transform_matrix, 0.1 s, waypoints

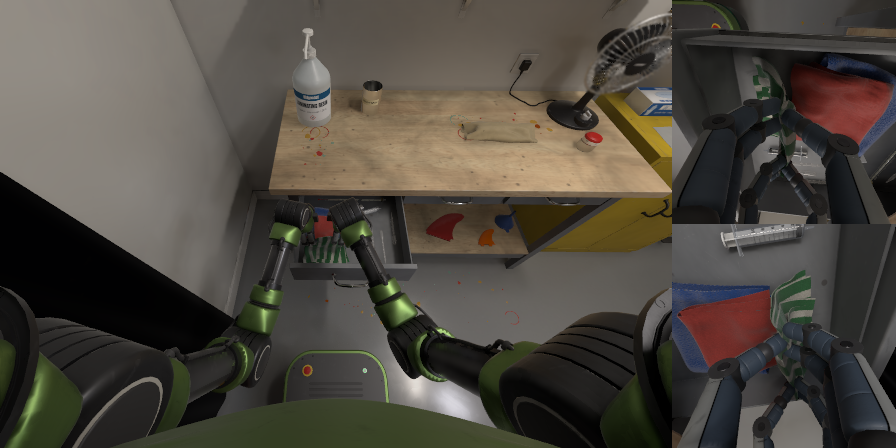R 533 -4 853, -7 12 -99, -100 4 7, 0, tips 0 -5 144, 12 7 145, -12 5 146. L 532 85 853, -8 -12 -99, 100 -6 -7, 0, tips 0 6 145, 12 -10 146, -12 -8 148. Base. Head 0 58. Camera 102 0 1639, 53 0 -85, 0 -100 0
right matrix: -0.053 -0.996 -0.066 0.533 -0.992 0.045 0.119 -0.004 -0.116 0.072 -0.991 0.853; gripper: 0.000; thumb: 0.000 -0.005 0.144; index: 0.012 0.007 0.145; middle: -0.012 0.005 0.146
left matrix: 0.055 0.995 -0.081 0.532 0.991 -0.065 -0.121 0.085 -0.125 -0.074 -0.989 0.853; gripper: 0.000; thumb: 0.000 0.006 0.145; index: 0.012 -0.010 0.146; middle: -0.012 -0.008 0.148
base: 0.000 0.000 0.000
head: 0.001 1.013

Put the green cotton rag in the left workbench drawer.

right matrix: -0.057 -0.995 -0.081 0.559 -0.992 0.047 0.120 -0.005 -0.116 0.088 -0.989 0.841; thumb: 0.000 0.024 0.125; index: 0.012 -0.014 0.133; middle: -0.012 -0.019 0.132
left matrix: 0.052 0.994 -0.096 0.557 0.990 -0.064 -0.126 0.085 -0.132 -0.088 -0.987 0.841; thumb: 0.000 -0.027 0.123; index: 0.012 0.014 0.133; middle: -0.012 0.021 0.132
head: -0.007 1.011
